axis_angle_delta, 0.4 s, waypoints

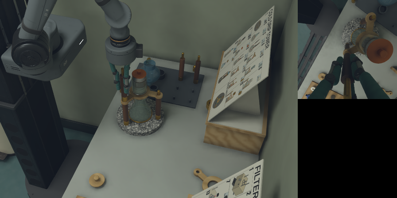R 368 -7 990, 0 0 -100, 24 97 0, 23. Camera 726 -842 1852, -21 67 -72, 95 30 0

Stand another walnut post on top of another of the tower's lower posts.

position: 0.0 0.0 0.0; rotation: 0.83 0.43 0.36 0.1; gripper: 3.2
